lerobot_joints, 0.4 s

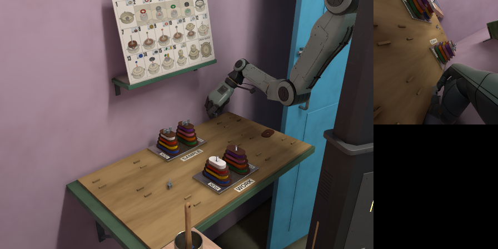R joints -9 20 75 42 -90 -117, 593 220 48, 34 19 -92, -49 87 0, 4, tips 22 39 129, 24 72 130, 8 52 80, -13 50 71. Torso joints 778. Base. Camera -804 756 777, 85 -25 -46, -29 -96 -2
{"j1.pos": -8.7, "j2.pos": 19.9, "j3.pos": 75.4, "j4.pos": 42.2, "j5.pos": -89.5, "j6.pos": -116.9, "grip.pos": 3, "thumb_x.pos": 22.4, "thumb_y.pos": 39.4, "thumb_z.pos": 128.6, "index_x.pos": 24.0, "index_y.pos": 72.0, "index_z.pos": 130.1, "middle_x.pos": 8.1, "middle_y.pos": 52.4, "middle_z.pos": 80.5, "ring_x.pos": -13.4, "ring_y.pos": 50.2, "ring_z.pos": 71.4, "t1.pos": 778.2, "forward.pos": 0.0, "left.pos": 0.0, "turn_left.pos": 0.0}

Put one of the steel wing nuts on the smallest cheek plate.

{"j1.pos": -8.2, "j2.pos": 18.3, "j3.pos": 89.6, "j4.pos": 43.5, "j5.pos": -102.6, "j6.pos": -110.5, "grip.pos": 0, "thumb_x.pos": 22.4, "thumb_y.pos": 42.4, "thumb_z.pos": 126.6, "index_x.pos": 24.5, "index_y.pos": 68.5, "index_z.pos": 128.8, "middle_x.pos": 8.1, "middle_y.pos": 53.5, "middle_z.pos": 78.4, "ring_x.pos": -13.4, "ring_y.pos": 50.3, "ring_z.pos": 70.3, "t1.pos": 778.2, "forward.pos": 0.1, "left.pos": 0.0, "turn_left.pos": 0.0}
